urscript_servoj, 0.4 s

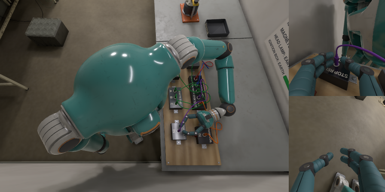R joints 21 -1 123 24 92 42 20, -127 -315 360, -67 7 -74, -38 82 43, 17, tips 0 -18 145, 12 16 146, -12 16 146. L joints 14 64 -28 112 140 -65 -14, 258 145 861, -24 -96 -15, -97 25 -4, 15, tips 0 17 146, 12 -16 147, -12 -16 147. Torso joints 452. Base. Camera 243 -46 1580, -32 18 -93, 59 81 -5
servoj([0.3708, -0.0109, 2.1527, 0.4124, 1.5995, 0.7291, 0.3483]) # right
rq_move(221) # right
set_thumb([0.000, -0.018, 0.145]) # right
set_index([0.012, 0.016, 0.146]) # right
set_middle([-0.012, 0.016, 0.146]) # right
servoj([0.2481, 1.1248, -0.4914, 1.9623, 2.4435, -1.1328, -0.2503]) # left
rq_move(224) # left
set_thumb([0.000, 0.017, 0.146]) # left
set_index([0.012, -0.016, 0.147]) # left
set_middle([-0.012, -0.016, 0.147]) # left
set_torso([0.452])
set_base([0.000, 0.000, 0.0000])

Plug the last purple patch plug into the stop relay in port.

servoj([0.3683, -0.0095, 2.1509, 0.4083, 1.5976, 0.7297, 0.3518]) # right
set_thumb([0.000, -0.017, 0.145]) # right
set_index([0.012, 0.016, 0.147]) # right
set_middle([-0.012, 0.016, 0.147]) # right
servoj([0.3723, 1.3017, -0.4226, 2.0522, 2.4274, -1.0974, -0.0367]) # left
rq_move(220) # left
set_thumb([0.000, 0.018, 0.146]) # left
set_index([0.012, -0.017, 0.147]) # left
set_base([0.000, 0.000, -0.0001])
